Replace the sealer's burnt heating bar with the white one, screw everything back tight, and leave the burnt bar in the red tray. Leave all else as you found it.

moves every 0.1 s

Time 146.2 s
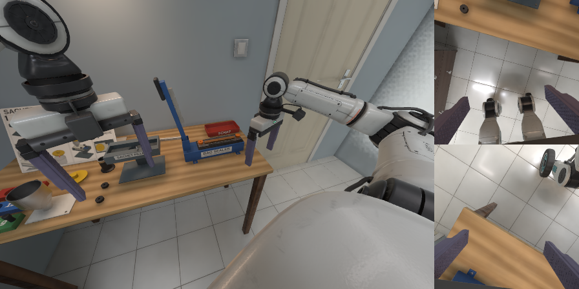C537 R540594357500600500425500433128e603542320 L444563303500600500575500567128e409506237 E459538

hold
L496500493
L490501482
L483501471
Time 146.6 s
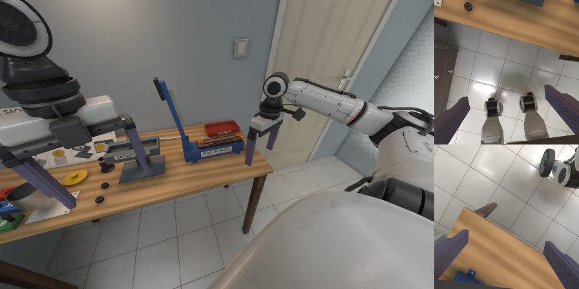C537 R540594357500600500425500433128e603542320 L441563297500600500575500567128e406506234 E459538

L479501463
L477501459
L476502457e474501459
L475502456
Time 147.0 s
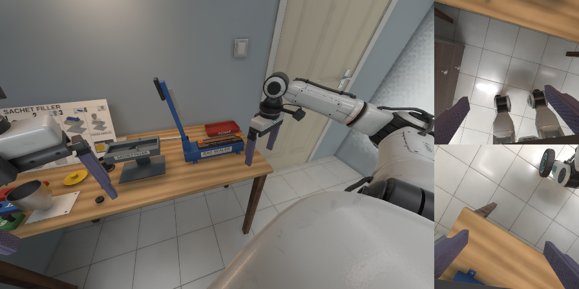C537 R540594357500600500425500433128e603542320 L431564279500600501574499567128e394507217 E459538

L475501455
L475501455
L475502456
L475502456
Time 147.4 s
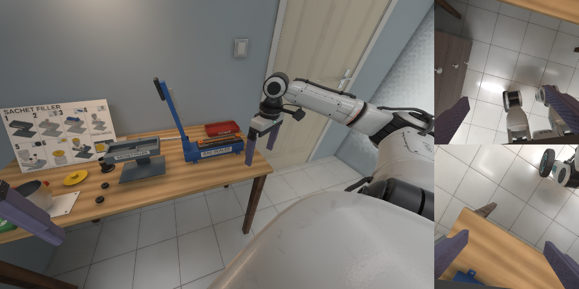C537 R540594357500600500425500433128e603542320 L420565259500600501575499567128e386511196 E459538

L476502457e493509452
L477501460
L480500465
L484501471
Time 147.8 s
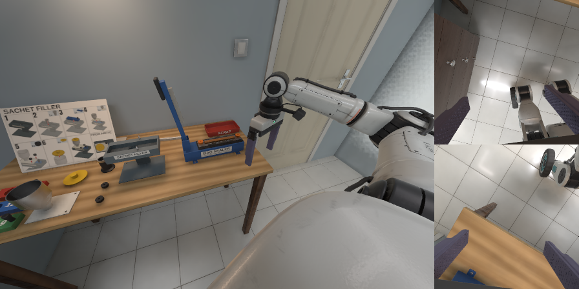C537 R540594357500600500425500433128e603542320 L411565242500600501575499567128e384516176 E459538

L487501478
L492501487
L497500495
L500500499
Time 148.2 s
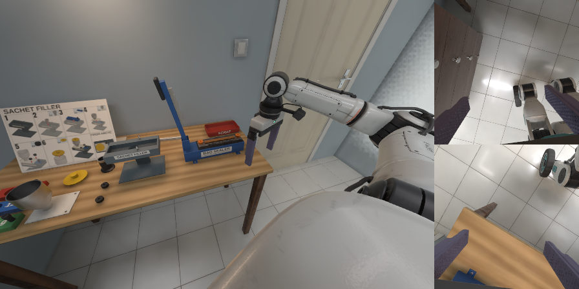C537 R540594357500600500425500433128e603542320 L408565237500600500575500567128e384519169 E459538

hold
hold
hold
R499501501501499500500
R496502502502498501500
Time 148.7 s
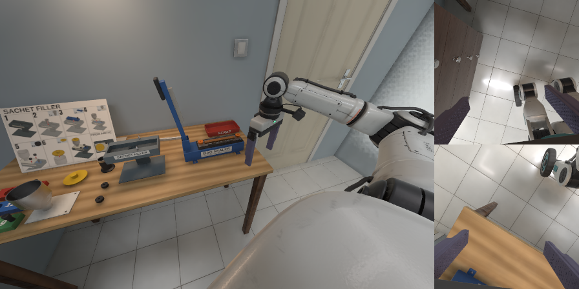C537 R539594358500600501426500433128e603542320 L408565237500600500575500567128e384518169 E459538

R494504504502497502500
R492505506503495502500
R489506507505494502500e499501501
R486507507506492503500e498507501
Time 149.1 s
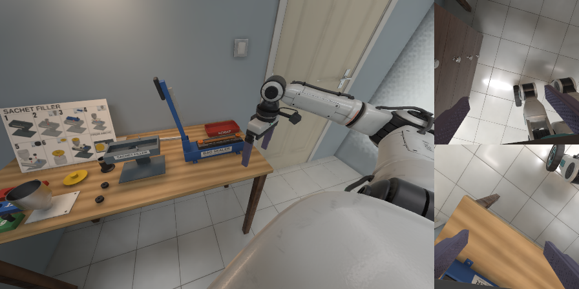C537 R535596360496600507432502427128e603542320 L408565237500600500575500567128e384518169 E459538

R483507508507490504500e498506501
R480508509508489504500e497504502
R477508510509488505500e498506501
R473507510510486506500e498505501
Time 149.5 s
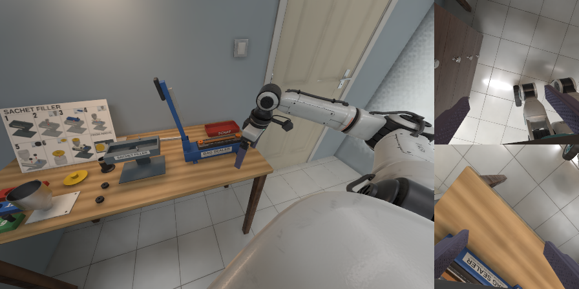C537 R526600364488598517446508416128e602544321 L408565237500600500575500567128e384519169 E459538

R470507508511484506500e497504502
R465505507512482506500e498506502
R462503505513480506500e497503503
R459501502514478507500e496502503
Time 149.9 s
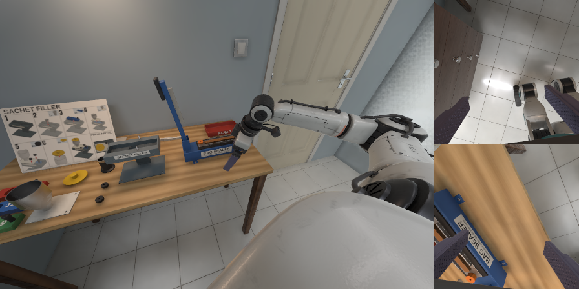C537 R510602366472591529471521407128e600547322 L408565237500600500575500567128e384518169 E459538

R456499497515476508500e497502502
R452496492517475508500e496502503
R449492487518473509500e494502504
R445486483519472511500e495502504
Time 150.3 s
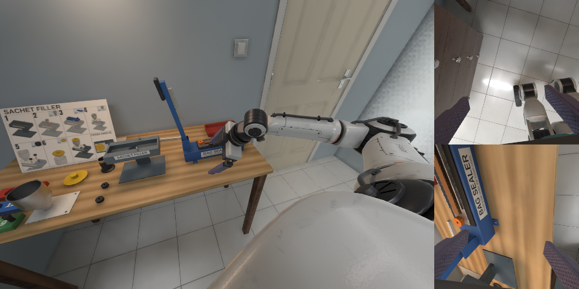C537 R492600363451580535500540409128e598549323 L408565237500600500575500567128e384519169 E459538

R442477480522472514500e495502504
R440465479524473517500e494503505
R441453479524475521500e492502506
R445442481523478524500e491501507
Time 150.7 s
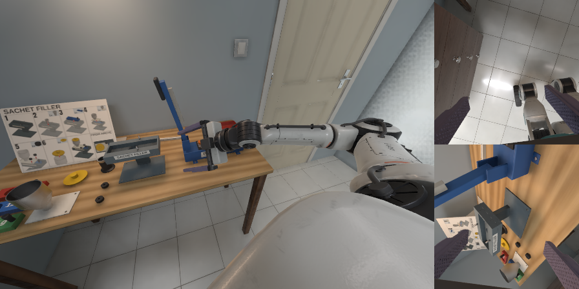C537 R463582352417546531518576437128e594550326 L408565237500600500575500567128e384518169 E459538

R453435480522480525500e491500507
R461433476521480525500e491501507
R470435469520478524500e490500507
R479443461519476521500
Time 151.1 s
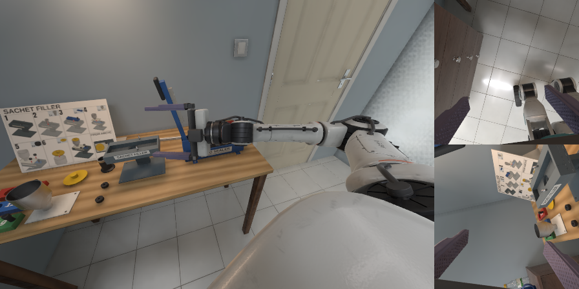C537 R447554340400505509502595468128e590550329 L408565237500600500575500567128e384518169 E459538

R486454454519474517500e488502507
R493469449519472512500e487500508
R500488444519471505500e486499508
R506505444519470499500e485496509
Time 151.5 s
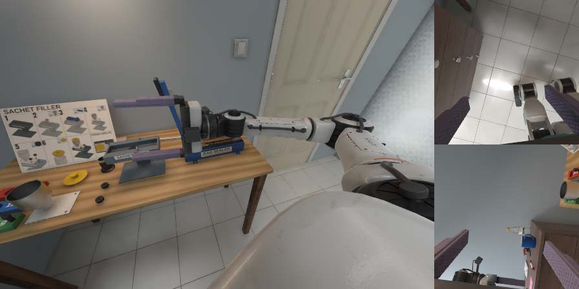C537 R445544316406494466496600495128e584550332 L408565237500600500575500567128e384519169 E459538

R512522446520470492500e482493510
R517537452520471486500e480489511
R520545462519475481500
R520544474518481479500
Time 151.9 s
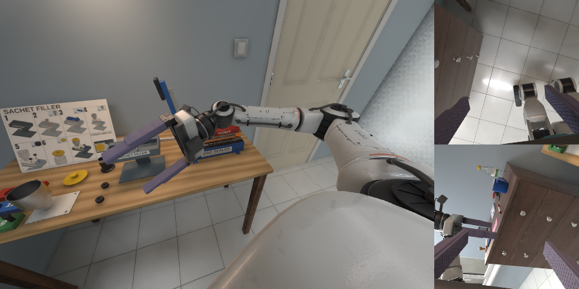C537 R453560298430528435514595526128e576546337 L408565237500600500575500567128e384518169 E459538

R519539484516486480500e484480508
R519534492515490480500e485476507
R519530498514493481500e486475505 Le500501500
R520528504514495482500e487475503
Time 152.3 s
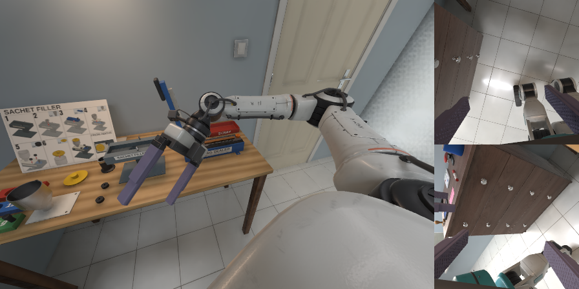C537 R461575295452561437535579550128e570536340 L408565237500600500575500567128e384518169 E459537

R520524511515497482500e489476502 Le501498500
R521521516515499483500e489478501
R521519520515501484500e492475499
R521516523515502485500e493476498
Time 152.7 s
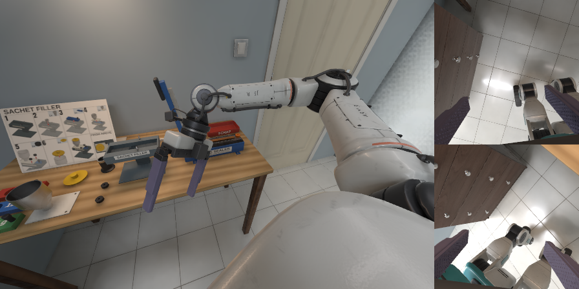C537 R470583302469581451550558564128e566526340 L408565237500600500575500567128e384518169 E459537

R520511526515503486500e494477497
R520508527515503487500e495479497
R519505528514504488500e496480496
R518502527513505490500e497481495
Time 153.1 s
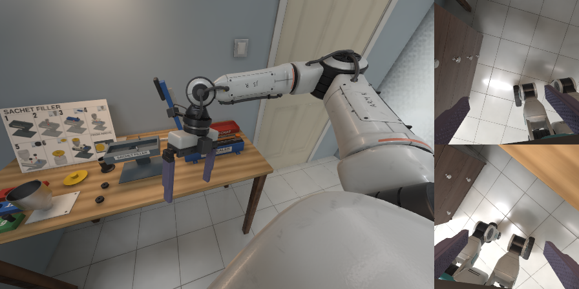C537 R479587315485596475564529571128e564517338 L408565237500600500575500567128e384518169 E459538

R517500526513505491500e498484495
R516498524512505492500e498486496
R514497521510504493500e498487496
R512497518508504494500e499488496
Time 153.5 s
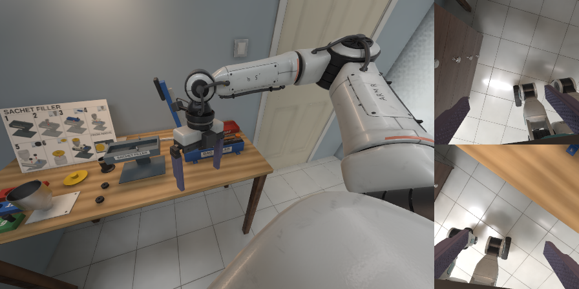C537 R485587325494599490571511570128e563510336 L408565237500600500575500567128e384518169 E459538

R510497516507504495500e499492497
R508497512506503497500e500493497
R506498509504502498500e500494497
R503498505502501498500
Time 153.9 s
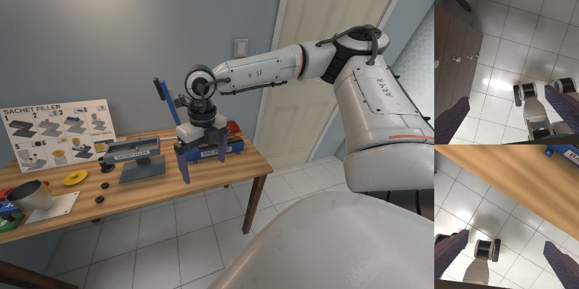C537 R489585330499600499575501567128e564507335 L408565237500600500575500567128e384518169 E459538

R501499502501500499500
hold
hold
B500500498
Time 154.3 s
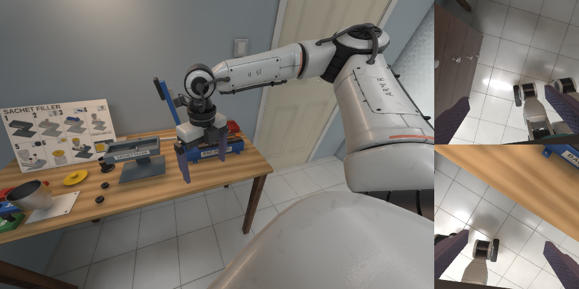C537 R489585331500600500575500567128e563506335 L408565237500600500575500567128e384518169 E459538

B500500489
B500500474
L500500501 B500500458
R502500501 B500500446
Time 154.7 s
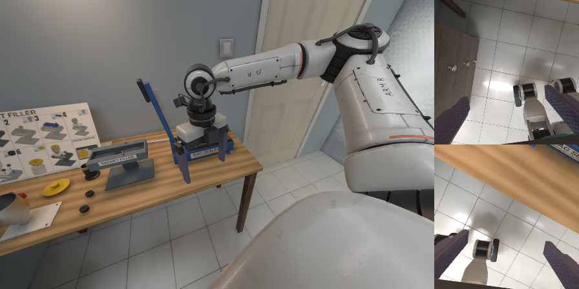C537 R489585331500600500575500567128e563506335 L408565237500600500575500567128e384518169 E459537

B500500437
L501500501 B500500432
B500500432
L500500500 B500500437
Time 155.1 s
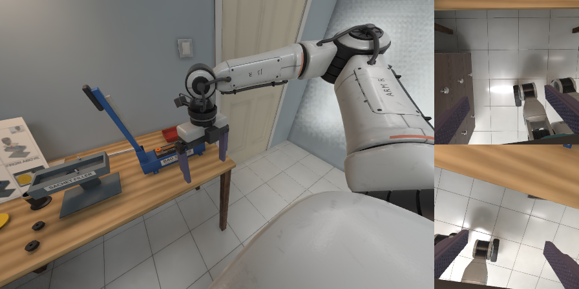C537 R490585331500600500575500567128e561507336 L408565238500600500575500567128e385518166 E459538

B500500446
B500500458
B500500472
R499500499 B500500488
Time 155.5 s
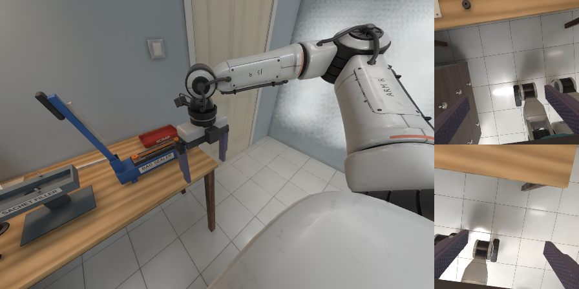C537 R489585331500600500575500567128e563507335 L408565237500600500575500567128e384518169 E459538

R498500499 L499500498 B505500498
B514500501
R499501501 L499500501 B525500501
B536500501
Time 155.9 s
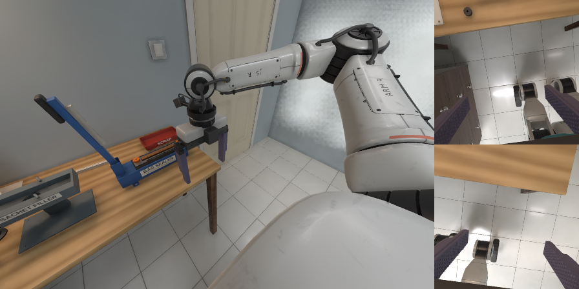C537 R489585331500600500574500567128e565506333 L408565237500600500575500567128e386518168 E459537

B545500501
B553500500
B558500500
B562500500
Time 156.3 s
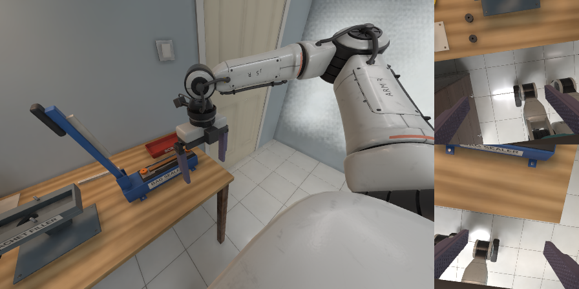C537 R489585331500600500575500567128e566506332 L408565237500600500575500567128e387518166 E459537

B565500501
B566500501
B564500501
B561500501
